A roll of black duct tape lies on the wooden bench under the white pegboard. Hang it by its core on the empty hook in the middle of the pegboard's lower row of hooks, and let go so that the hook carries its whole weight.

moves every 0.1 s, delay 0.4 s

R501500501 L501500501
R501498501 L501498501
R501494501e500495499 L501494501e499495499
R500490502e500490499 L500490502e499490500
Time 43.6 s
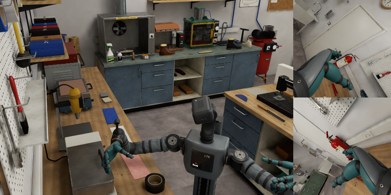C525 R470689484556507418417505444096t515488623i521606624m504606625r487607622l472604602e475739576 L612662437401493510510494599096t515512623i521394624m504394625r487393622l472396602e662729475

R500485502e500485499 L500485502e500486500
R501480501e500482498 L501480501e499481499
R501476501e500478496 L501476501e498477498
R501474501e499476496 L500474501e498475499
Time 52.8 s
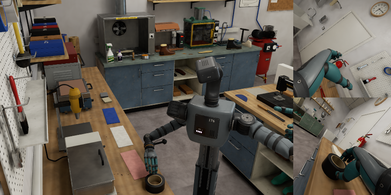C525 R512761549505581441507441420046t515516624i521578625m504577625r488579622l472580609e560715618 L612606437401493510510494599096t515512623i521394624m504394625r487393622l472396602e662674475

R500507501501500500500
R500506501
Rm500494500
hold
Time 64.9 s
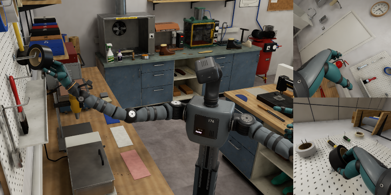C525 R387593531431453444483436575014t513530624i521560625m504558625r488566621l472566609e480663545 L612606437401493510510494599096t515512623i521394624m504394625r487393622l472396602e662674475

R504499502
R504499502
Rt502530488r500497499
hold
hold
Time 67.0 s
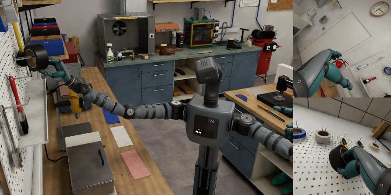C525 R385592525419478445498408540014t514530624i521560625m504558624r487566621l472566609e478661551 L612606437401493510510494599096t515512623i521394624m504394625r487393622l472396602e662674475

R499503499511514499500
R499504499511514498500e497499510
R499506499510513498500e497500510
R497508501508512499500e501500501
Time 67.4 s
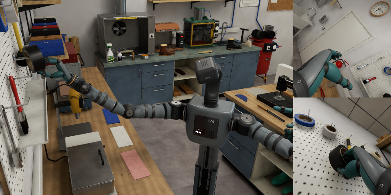C525 R383593524410489459503402520014t514530624i521560625m504558624r487566621l472566609e477661553 L612606437401493510510494599096t515512623i521394624m504394625r487393622l472396602e662674475

R499506500504507500500e502500494
R501504499500502501500e502501493
R502502500499500502500
R502501500
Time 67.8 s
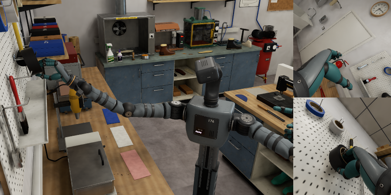C525 R381596524403497477503400504014t514530624i521560625m504558625r488566621l472566609e476661556 L612606437401493510510494599096t515512623i521394624m504394625r487393622l472396602e662674475

R501502501499500502500
R501502501499500503500
R501502501498500503500
R500503500498500503500
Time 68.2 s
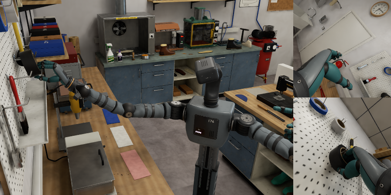C525 R379598524402495481504400502014t514530624i521560625m504558625r488566621l472566609e477661555 L612606437401493510510494599096t515512623i521394624m504394625r487393622l472396602e662674475

R501502500498500503500
R501501501499499503500
Rt503529488m501492497r500496499
R503500501
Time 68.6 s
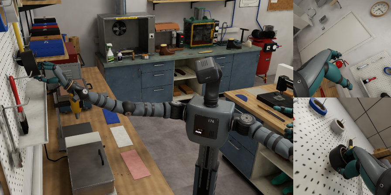C525 R379598524402491482509400504014t514531623i522560625m504559625r488566621l472566609e476659557 L612606437401493510510494599096t515512623i521394624m504394625r487393622l472396602e662674475

hold
hold
Rt501522492i499489496m500495497r500497499
Rt500508498i500496499m500498499r500499500
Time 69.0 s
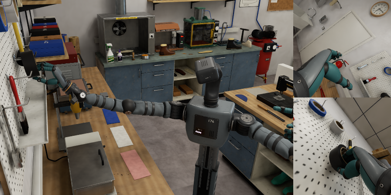C525 R378599523403487481512401505013t515531623i522560625m504559625r488566621l472565609e477656557 L612606437401493510510494599096t515512623i521394624m504394625r487393622l472396602e662674475

R503500501t500499500i500501500m500501500r500501500l500501500
Rt500499500i500501500m500501500r500502500l500502500
Rt500499500i500502500m500502500r500503500l500503500
Rt500498500i500502500m500503500r500503500l500503500
Rt500495500i500506500m500507500r500506500l500506500
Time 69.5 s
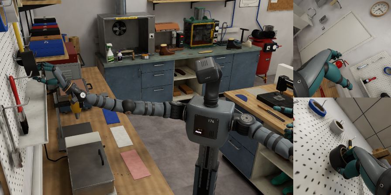C525 R378599523403487481512401505014t515530624i521561625m504559625r488565621l472565609e477657557 L612606437401493510510494599096t515512623i521394624m504394625r487393622l472396602e662674475

Rt500489500i500511500m500513500r500511500l500510500
Rt500491500m500512500r500508500
Rt500495500i500506500r500503500
Rr500499501
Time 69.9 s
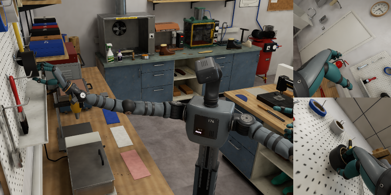C525 R378599523403487481512401505019t515528624i521563625m504561625r488568621l472568609e477657557 L612606437401493510510494599096t515512623i521394624m504394625r487393622l472396602e662674475

Rr500498501
R504500501
R507501501r500499500
R512500504
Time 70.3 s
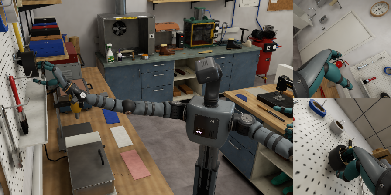C525 R378599523403487481512401505041t515518624i521574625m504575625r488578621l472578609e477657557 L612606437401493510510494599096t515512623i521394624m504394625r487393622l472396602e662674475

R518500508
R522500511t500498500i500503500m500503500r500503500l501502500e497533506 Le498500499
R526501512t500492500i500509500m500508500r500508500l501507501
R528501512500501500500t500487500i500514500m500513500r500513500l500512500
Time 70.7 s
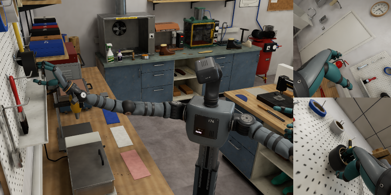C525 R379599523403488481512401505042t515518624i521574625m504575625r488576622l472578609e476659558 L612606437401493510510494599096t515512623i521394624m504394625r487393622l472396602e662674475

R528502511t500488500i499512500m500512500r500512500l500509499e499519520
R530505511e500516526
R535507513i500503500e501513535
R536509512e503509538
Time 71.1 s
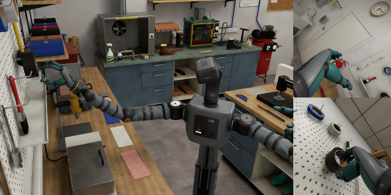C525 R387600526403487481512401505048t515515624i522578625m504579625r488579622l473581609e475673561 L612606437401493510510494599096t515512623i521394624m504394625r487393622l472396602e662674475

R531509510e504505531
R525508507e504503522
R520508505
R513506504
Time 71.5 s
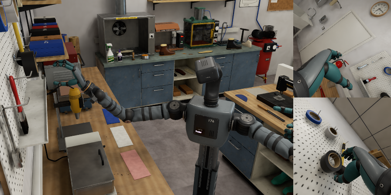C525 R400602531403487482512401505072t515504624i521590625m504590625r488591622l472590608e475680575 L612606437401493510510494599096t515512623i521394624m504394625r487393622l472396602e662674475

R506503503
hold
hold
hold
